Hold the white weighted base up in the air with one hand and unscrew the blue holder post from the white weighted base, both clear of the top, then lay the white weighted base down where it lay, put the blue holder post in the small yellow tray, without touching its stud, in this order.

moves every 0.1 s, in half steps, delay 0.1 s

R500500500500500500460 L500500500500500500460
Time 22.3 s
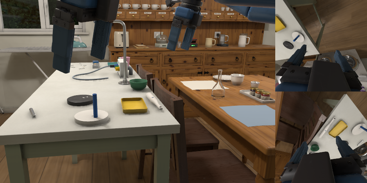C514 R538513454478597510440495420094e598485391 L477511357478595521457510410094e546483294

R496498498502492499460 L500500500503494495460
R489498494504478499460 L500502500509484486460
R482498486506462498460 L498502501516474478500
R474498480507448496473 L497504503520464469500
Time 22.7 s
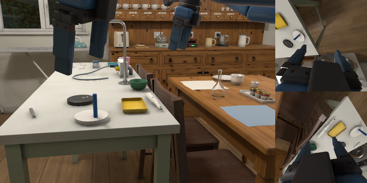C514 R537513454478597510450497413064e598484391 L477511357482595524465517408091e545482294

R470496481510442496500 L495504504522460465460
R470496481510442496500 L497502503521458463466
R472496480510442496500 L498502504519458462500
R472496480510440496500 L498502504518458460500
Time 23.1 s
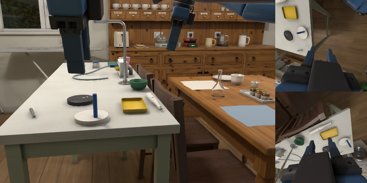C514 R530513449478597507491505401044e595484391 L476512358499593536502536407036e540481294

R472496480510440499500 L498502504515458460500
R472496480510440499500 L497500503514460458500
R472498480511440498500 L497500503514460458500
R472498480511442498500 L495500504511460458500
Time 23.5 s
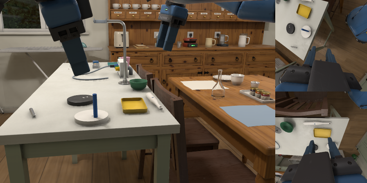C514 R524512445477597504537513408044e593483391 L475512359514586549543539419036e536480292

R472496480510442499500 L495500504511460458500
R472496480510440499500 L495500504510462457500
R473496481510440499500 L497500503510462454500
R471496483510442499500 L495498504510462454500
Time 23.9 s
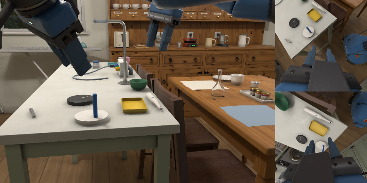C514 R517512441476597502574519435044e589482392 L474513360524575561576525439036e532479291

R470496481510442499500 L494500502509464455500
R472496480511440501500 L494498502507464454500
R472496480510440502500 L494498502506464452500
R472496480510442502500 L495498504507466451500
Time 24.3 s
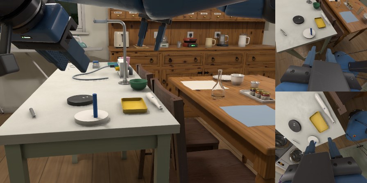C514 R511511436476597499594523476044e586481392 L473512361530561573593496465036e530478289

R472496480510440502500 L494498502507468451500
R472496480510440502500 L493498504507468451500
R473496481510442502500 L493498504507468451500
R472498480511442504500 L494498502509470450500
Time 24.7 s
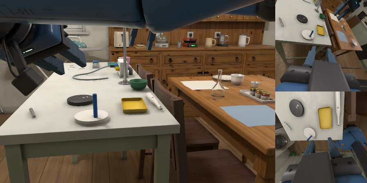C514 R504510432477597495595524522044e582479393 L472512362531545584591462487036e529478287

R472496480511440504500 L493498501508472448500
R472496480511440504500 L490498501508472448500
R472496480511442504500 L491498502508474448500
R473496481510442505500 L491500502509474447500
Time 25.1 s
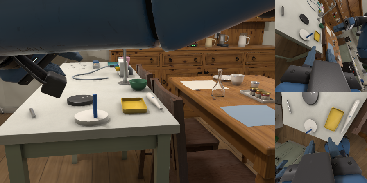C514 R498510428477597493574522563044e577477393 L470512362526529592570429502036e529478286

R472496480510440505500 L491498502512476447500
R472496480510440505500 L490498501512476447500
R471496483510442505500 L490498501512478447500
R473496481510442505500 L490498501512478447500
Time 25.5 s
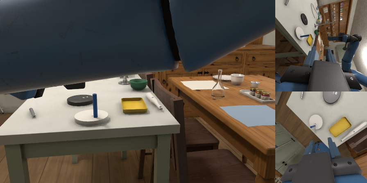C514 R492509424477597490543519588044e573475393 L468512363518514597539408506036e530479284

R472496480511440506500 L490498501512482453500
R472496480511440506500 L492498499510486462500
R472496480509442508500 L494498500506492476500
R473496481509442508500 L500500500503496492500
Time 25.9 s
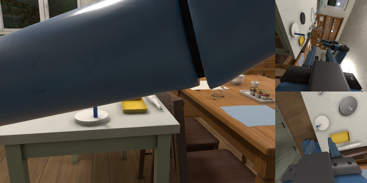C514 R485508419478597487493511599044e568472393 L465511363507501600501400501036e532480284

R472496480509440508500
R472496480509440508500
R477496483508448506500
R481496487505460506500
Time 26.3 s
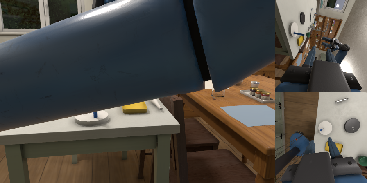C514 R479508415479597485450503586044e563469393 L465512363506500600500400500036e532480284

R488498492504476505500
R495498497501490502500 L500498500
R502500499500498500500
hold
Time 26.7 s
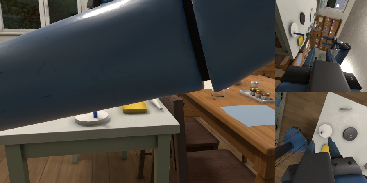C514 R476507413480597483437500577044e560467393 L465511363506500600500400500036e532480284

hold
hold
R500500500
R500510500e500510500 L500510500e500510500
R500526500e500526500 L500526500e500526500
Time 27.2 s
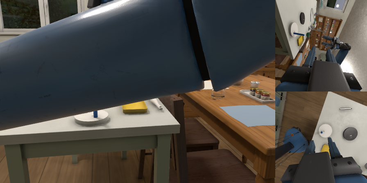C514 R476508413480597484437500578044e561467393 L465512363506500600500400500036e532480284

R500540500e500540500 L500540500e500538500
R500548500e502544499 L500550500e496540501
R500550500e502544499 L500550500e496540501
R500546500e502542499 L500544500e497540500
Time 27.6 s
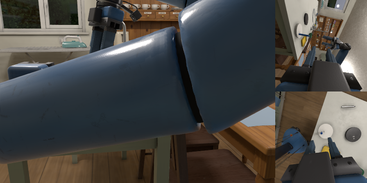C514 R476518413480597484437500578044e561475393 L465521363506500600500400500036e532487284

R500540500e500540500 L502540499e500540500
R500536500e500540500 L502538499e502540499
R500528500e498540501 L502530499e506544498
R500514500e498528501 L500516500e509532498
